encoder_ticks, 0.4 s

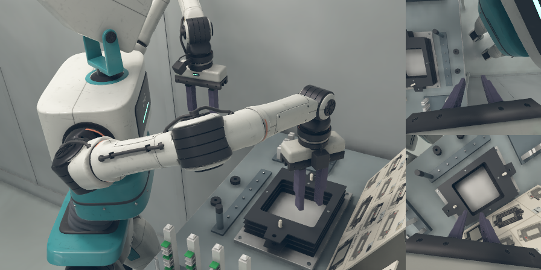R joints 118 27 -120 81 -62 79 -63, 528 -166 106, 0 0 -100, 95 31 0, 36. L joints 147 28 -114 125 -44 72 -37, 284 94 177, -1 1 -100, -90 43 1, 48. Torso joints 352. Base. Camera 348 -1000 828, -5 84 -53, 100 2 -6
3395,2350,684,2971,1339,2950,1337,36,3717,2371,748,3470,1547,2871,1623,48,352,0,0,2048

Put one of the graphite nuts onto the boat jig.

3414,2458,738,3117,1291,2989,882,36,3708,2235,583,3426,1541,2689,2061,48,352,0,0,2048
